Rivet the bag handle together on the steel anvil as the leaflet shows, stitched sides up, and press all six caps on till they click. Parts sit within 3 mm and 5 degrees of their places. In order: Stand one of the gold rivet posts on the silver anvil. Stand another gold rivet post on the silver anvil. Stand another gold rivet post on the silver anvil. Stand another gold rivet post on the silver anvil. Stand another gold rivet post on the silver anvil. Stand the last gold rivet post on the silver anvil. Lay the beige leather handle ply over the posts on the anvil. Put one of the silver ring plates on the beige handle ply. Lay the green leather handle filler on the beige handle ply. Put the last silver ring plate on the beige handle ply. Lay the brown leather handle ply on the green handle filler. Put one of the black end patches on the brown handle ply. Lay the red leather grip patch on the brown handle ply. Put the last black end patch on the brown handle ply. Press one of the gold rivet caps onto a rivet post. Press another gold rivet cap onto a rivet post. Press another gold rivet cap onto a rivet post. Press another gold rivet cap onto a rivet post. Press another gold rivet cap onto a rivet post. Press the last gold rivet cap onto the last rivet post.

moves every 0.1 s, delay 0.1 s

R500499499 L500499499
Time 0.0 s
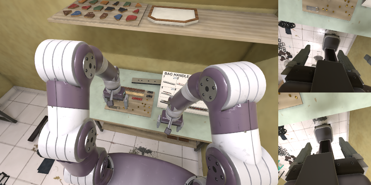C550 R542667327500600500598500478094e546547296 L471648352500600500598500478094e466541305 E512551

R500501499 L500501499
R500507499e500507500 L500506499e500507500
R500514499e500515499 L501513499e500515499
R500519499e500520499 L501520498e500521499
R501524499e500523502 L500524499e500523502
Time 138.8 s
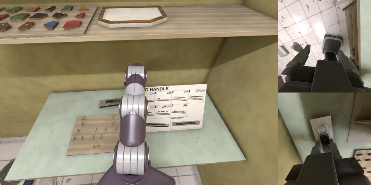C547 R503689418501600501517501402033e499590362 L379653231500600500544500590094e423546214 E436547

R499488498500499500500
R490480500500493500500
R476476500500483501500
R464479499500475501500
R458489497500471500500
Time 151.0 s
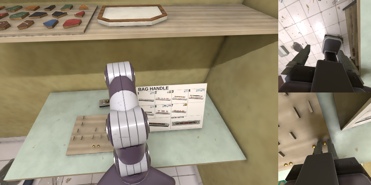C546 R485692340500600500600500492022e487565331 L379652231500600500544500590094e423544214 E436547

R501499500500500500478
hold
hold
hold
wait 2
R500491499e499492504 Le500501500
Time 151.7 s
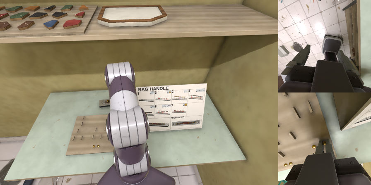C546 R486692341500600500600500492012e487566332 L379652231500600500544500590094e423544214 E436547

R498482499e498483504 Le500502500
R489474502500499500500
R480470506500498500500
R478477510500498500500
R481490512499498500500
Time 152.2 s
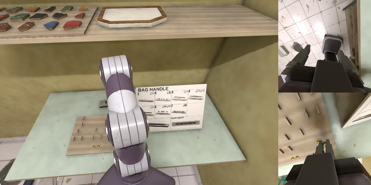C547 R481683342500600501600500493012e484557328 L379653231500600500544501590094e423545214 E436547

R483496515500498500500
R484497515500498500500
R481497521500497501500
R477498532500496501500
R475498542500495501500
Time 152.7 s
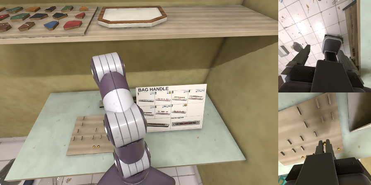C546 R472680351501600500600499497012e479557329 L379653231500600500544500590094e423545214 E436547

R477499547501495501500
R481499549501496501500
R484499548501496501500
R485499549501495501500
R486499550501495501500
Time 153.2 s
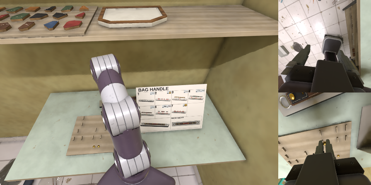C547 R461680375500600499600500505012e474564340 L379653231500600500544500590094e423545214 E436547

R487499550501495500500
R488501549502495500500
R490504546502495500500
R493508538501496501500
R495509528
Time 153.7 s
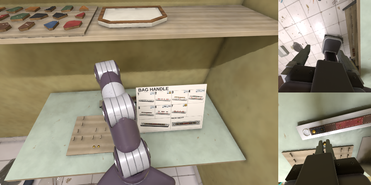C547 R454681401500600500599500515012e471579352 L379653231500600500544500590094e423545214 E436547

R497507519501499500500
R499504510502499500500
R500501503
hold
hold
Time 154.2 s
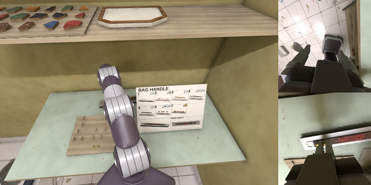C547 R452685411499600501599500517012e470588356 L379653231500600500544500590094e423545214 E436547

hold
R501499498
R501500496
R501500494
R501500493
R501501495
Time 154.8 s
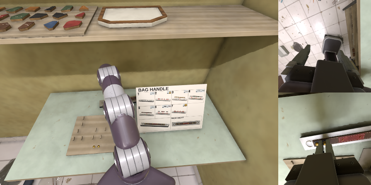C547 R452685409499600501599500517012e470587356 L379653231500600500544500590094e423545214 E436547

R501503498
R501504499
R500504499
R500504499
R500503498
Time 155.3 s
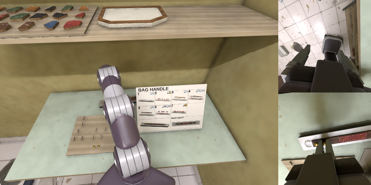C547 R452687409499600501599500517012e470588356 L379653231500600500544500590094e423545214 E436547

R501502498
R501503498
R501504499
R500504499
R500504499
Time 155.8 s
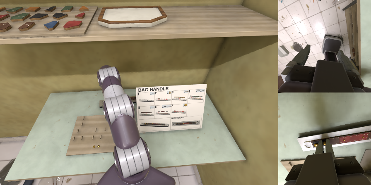C546 R452688409499600501599500517012e470589357 L379653231500600500544500590094e423545215 E436547

hold
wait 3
R501503498
R501501498499500500514
R501501498499500500506
hold
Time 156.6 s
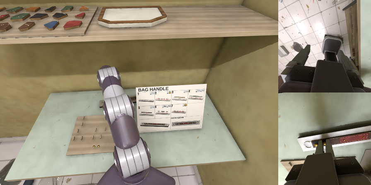C546 R452688409500600501599500517017e470589357 L379653231500600500544500590094e423545214 E436547

hold
R501497498
R501491497
R502484494
R507479481
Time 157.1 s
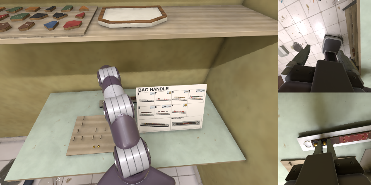C547 R453687409499600500599500517018e470588356 L379653231500600500544500590094e423545214 E436547

R513479465
R517484454
R519493448500500499504
R520498447
R520499446
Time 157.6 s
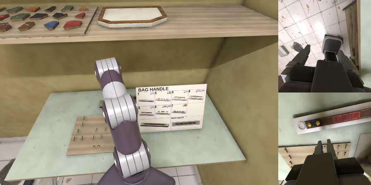C547 R459680391499600501598500517022e474570346 L379653231500600500544500590094e423545214 E436547

R519499447
R520500446
R520504446
R519509449
R517513455
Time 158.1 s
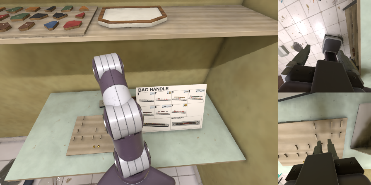C546 R468681363500600501598500518022e478560334 L379653231500600500544500590094e423545214 E436547

R514514463
R510511474
R507507483
R504503491
hold
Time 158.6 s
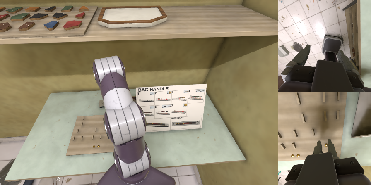C546 R474687346500600501598500517022e479561332 L379653231500600500544500590094e423545214 E436547

hold
hold
R502500493
R503502486
R503506486e500505495 Le500499500
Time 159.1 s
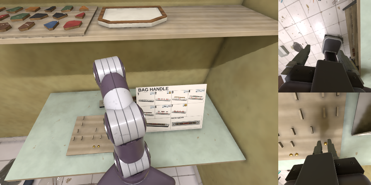C547 R475687343500600500598500518022e479561331 L379653231500600500544500590094e423545214 E436547

R502509490e500509496 Le500498500
R501509494e499509499
R501509497e500509500 Le500500500
R501507499
R501504500
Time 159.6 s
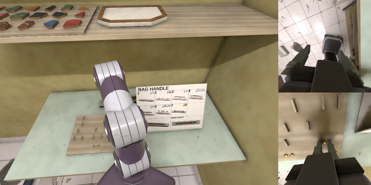C547 R476691340500600500598500518022e479564330 L379652231500600500544500590094e423544214 E436547

R500502500
hold
hold
R501499499500500500478
hold
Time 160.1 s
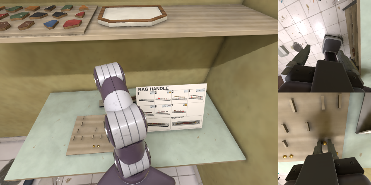C546 R476692340500600500598500517021e479566330 L379652231500600500544500590094e423544214 E436547

hold
R500499500
hold
hold
hold
R501491499e502492498
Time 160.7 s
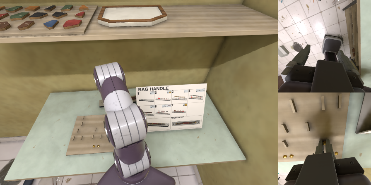C546 R476692340500600500598500517012e479566330 L379652231500600500544500590094e423544214 E436547

R500481502e500482502 Le501501500
R499473512
R498470523
R497476536
R495487546
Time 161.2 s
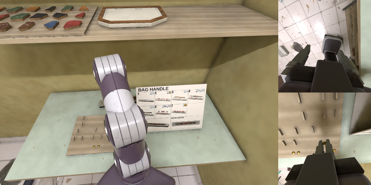C546 R475682347500600501598500517012e480558329 L379653231500600500544500590094e423545214 E436547

R494495553
R494498554
R494499554
R494499553
R494499552
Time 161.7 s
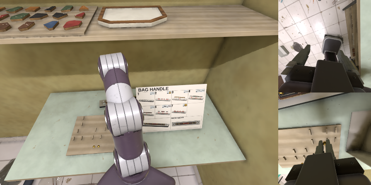C547 R472680375500600499598500517012e481562338 L379653231500600500544500590094e423545214 E436547

R494499553501500501500
R494500553
R494501552
R495506545
R496510537
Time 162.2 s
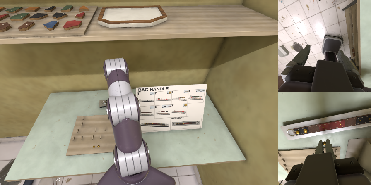C547 R469680403500600499598500517012e480575351 L379653231500600500544500590094e423545214 E436547

R497509526
R498506517
R499502508
hold
hold
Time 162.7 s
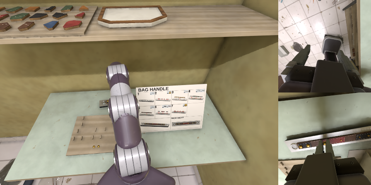C547 R468684413500600500599500517012e479586358 L379653231500600500544500590094e423545214 E436547

hold
R500499499
R500500498
R500500496
R501499494
R501499493
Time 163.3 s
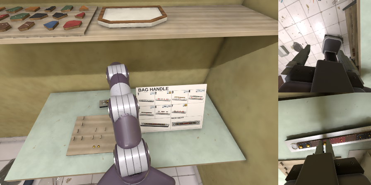C547 R468685413500600500599500517012e479586358 L379653231500600500544500590094e423545214 E436547

R501501494
R501503497
R501505499
R500505499
R500504499
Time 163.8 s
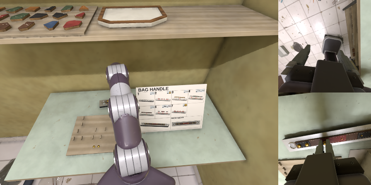C547 R468686411500600500599500517012e479586358 L379653231500600500544500590094e423545214 E436547

R500503499
R501502499
R501502499
R501503499
R501504499
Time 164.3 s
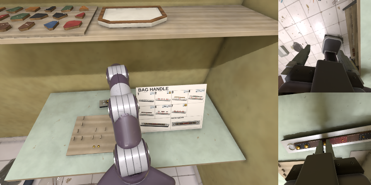C546 R468688412500600500599500517012e479587359 L379653231500600500544500590094e423545214 E436547

hold
hold
R500502498
R500501498500500500515
R501501498500500500506
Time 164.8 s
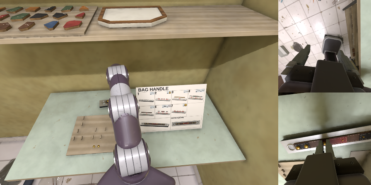C547 R468688412500600501599500517014e479587358 L379653231500600500544500590094e423545214 E436547

hold
hold
R500498498
R500492497
R499485494500501500500
R497479481500505500500
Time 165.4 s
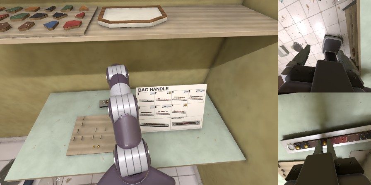C547 R468688411500600500599500517018e479586358 L379653231500600500544501590094e423545214 E436547

R495477466500509500500
R494483455500511500500
R495493449499513500504
R498498446499514500500
R501499445499514500500
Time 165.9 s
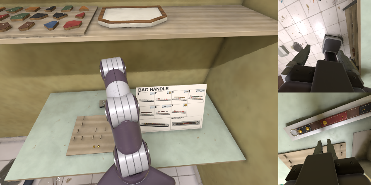C546 R466680394500600501600500501022e478571348 L379653231500600500544500590094e423545214 E436547

R504499445499514500500
R507499445499514500500
R512499446499514500500
R516499448499514500500
R521499450499515500500
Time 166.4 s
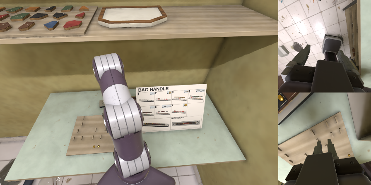C547 R468680365500600501597500476022e478560335 L379653231500600500544501590094e423545214 E436547

R525500452499514500500
R530505455500514500500
R532510460500513500500e515501492
R530513466499512500500
R527514474499509499500
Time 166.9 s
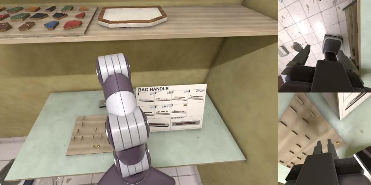C546 R481682341499600502588501452022e484556326 L379652231500600500544500590094e423545214 E436547

R521511483500507499500
R514508489500504500500e508506513
R507504494499502500500
hold
hold
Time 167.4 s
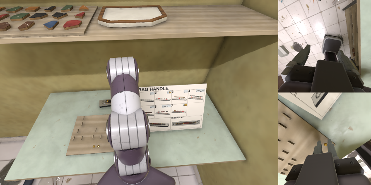C546 R490687332500600500582501443022e490559329 L379652231500600500544500590094e423545214 E436547

hold
R496500493
R492502488
R491506488501500500500
R494509491
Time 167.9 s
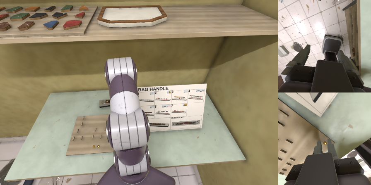C546 R488687330500600500582500443022e487560329 L379652231500600500544500590094e423545214 E436547

R497510495
R499510498
R500507499
R501504499
R501502499
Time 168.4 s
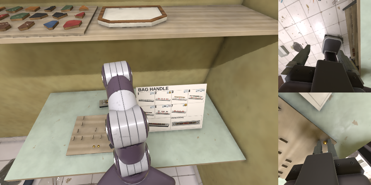C547 R486692328500600501582500443022e484565331 L379652231500600500544500590094e423545214 E436547

hold
hold
R500499500500500500478
hold
hold
